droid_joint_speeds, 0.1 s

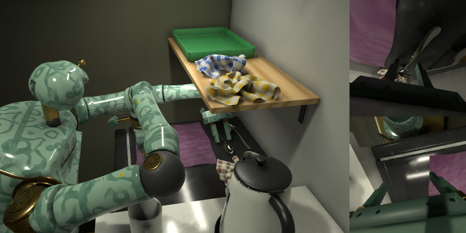R joints 132 19 -82 113 -103 117 -122, 406 -28 125, 0 0 -100, 0 100 0, 110. L joints 106 22 -75 37 140 -98 -38, 742 168 22, 10 -59 -80, 99 16 0, 43. Torso joints 146. Base. Camera 348 -768 679, 18 86 -48, 98 -21 -1

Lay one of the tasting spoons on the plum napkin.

[0.00, 0.00, 0.00, 0.00, 0.00, 0.00, 0.00, 0.00, 0.00, 0.00, 0.00, 0.00, 0.00, 0.00, 0.00, 0.70, 0.000, 0.000, 0.000, 0.00]
